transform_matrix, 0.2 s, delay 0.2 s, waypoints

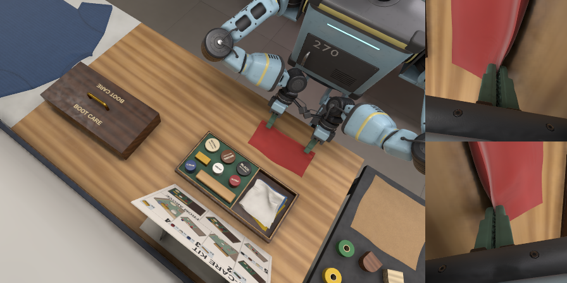R 337 -79 28, 48 2 -88, 88 -1 48, 2. L 343 99 27, 49 0 -87, -87 0 -49, 3. Base. Camera 924 -26 969, -37 -19 -91, -56 82 6
right matrix: 0.000 0.876 0.481 0.337 1.000 -0.008 0.015 -0.079 0.017 0.481 -0.876 0.028; gripper: 0.002
left matrix: -0.002 -0.872 0.490 0.343 -1.000 0.003 0.001 0.099 -0.003 -0.490 -0.872 0.027; gripper: 0.003
base: 0.000 0.000 0.000

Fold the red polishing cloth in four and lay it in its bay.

right matrix: 0.000 0.876 0.481 0.337 1.000 -0.008 0.015 -0.079 0.017 0.481 -0.876 0.029; gripper: 0.019
left matrix: -0.002 -0.872 0.490 0.343 -1.000 0.004 0.002 0.099 -0.003 -0.490 -0.872 0.027; gripper: 0.019
